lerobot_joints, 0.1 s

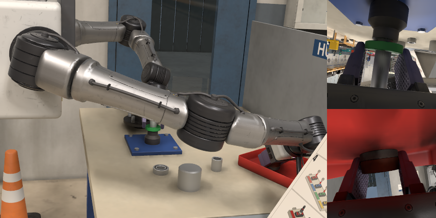R joints 75 28 -86 49 130 -76 88, 655 -166 28, -16 72 -67, -98 -21 0, 44. L joints 92 40 -113 127 101 -27 150, 355 22 78, -16 -72 -67, 98 -21 0, 44. Torso joints 293. Base. Camera 89 -1163 471, 23 93 -28, 97 -23 6
{"right_j1.pos": 74.5, "right_j2.pos": 27.5, "right_j3.pos": -85.5, "right_j4.pos": 48.8, "right_j5.pos": 130.3, "right_j6.pos": -75.6, "right_j7.pos": 88.1, "right_grip.pos": 47, "left_j1.pos": 92.1, "left_j2.pos": 40.2, "left_j3.pos": -112.8, "left_j4.pos": 127.2, "left_j5.pos": 100.8, "left_j6.pos": -26.8, "left_j7.pos": 150.2, "left_grip.pos": 46, "t1.pos": 293.2, "forward.pos": 0.0, "left.pos": 0.0, "turn_left.pos": 0.0}

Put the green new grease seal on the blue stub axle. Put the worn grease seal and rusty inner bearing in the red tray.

{"right_j1.pos": 74.5, "right_j2.pos": 27.4, "right_j3.pos": -85.6, "right_j4.pos": 48.7, "right_j5.pos": 130.2, "right_j6.pos": -75.6, "right_j7.pos": 88.1, "right_grip.pos": 37, "left_j1.pos": 91.5, "left_j2.pos": 40.2, "left_j3.pos": -113.1, "left_j4.pos": 126.9, "left_j5.pos": 100.3, "left_j6.pos": -26.6, "left_j7.pos": 149.9, "left_grip.pos": 36, "t1.pos": 293.2, "forward.pos": -0.1, "left.pos": 0.0, "turn_left.pos": 0.0}
